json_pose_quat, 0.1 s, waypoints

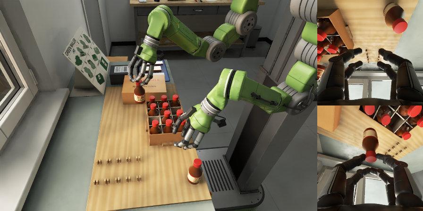R 545 -25 1025, 42 24 -88, -50 86 -1, 19, tips 18 -15 146, 18 20 147, -18 4 142, -18 -5 142. L 406 234 946, 47 -5 -88, 9 100 -1, 38, tips 18 27 147, 18 -27 147, -18 -27 147, -18 26 147. Base. Camera 538 655 1454, -10 -76 -64, -99 12 1
{"right": {"position": [0.545, -0.025, 1.025], "rotation": [0.239, -0.253, 0.936, 0.061], "gripper": 0.019, "thumb": [0.018, -0.015, 0.146], "index": [0.018, 0.020, 0.147], "middle": [-0.018, 0.004, 0.142], "ring": [-0.018, -0.005, 0.142]}, "left": {"position": [0.406, 0.234, 0.946], "rotation": [0.243, 0.041, 0.969, -0.016], "gripper": 0.038, "thumb": [0.018, 0.027, 0.147], "index": [0.018, -0.027, 0.147], "middle": [-0.018, -0.027, 0.147], "ring": [-0.018, 0.026, 0.147]}, "base": [0.000, 0.000, 0.000]}

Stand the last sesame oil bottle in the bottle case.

{"right": {"position": [0.466, -0.016, 1.045], "rotation": [0.234, -0.256, 0.936, 0.063], "gripper": 0.005, "thumb": [0.018, 0.012, 0.132], "index": [0.018, -0.020, 0.125], "middle": [-0.018, -0.020, 0.127], "ring": [-0.018, 0.020, 0.127]}, "left": {"position": [0.372, 0.294, 0.941], "rotation": [0.243, -0.025, 0.970, 0.005], "middle": [-0.018, -0.026, 0.147], "ring": [-0.018, 0.026, 0.146]}, "base": [0.001, -0.001, 0.000]}
